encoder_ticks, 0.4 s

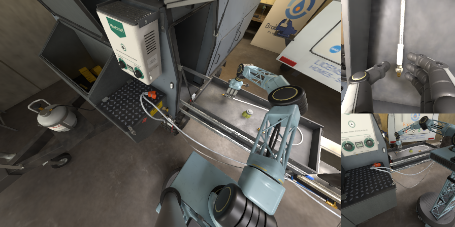R joints 2 77 45 52 -49 66 -156, 927 236 1002, 0 -1 -100, -98 -20 0, 40, tips 0 -33 176, 30 30 178, 0 30 178, -30 30 178. Torso joints 718. Base. Camera -6 244 1853, 41 31 -86, 61 -80 0
2071,2925,2560,2637,1488,2803,272,40,0,-33,176,30,30,178,0,30,178,-30,30,178,718,0,0,2048

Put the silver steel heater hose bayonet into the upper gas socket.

2070,2949,2559,2636,1474,2784,278,40,0,-33,175,30,31,178,0,31,178,-30,30,178,717,0,0,2048
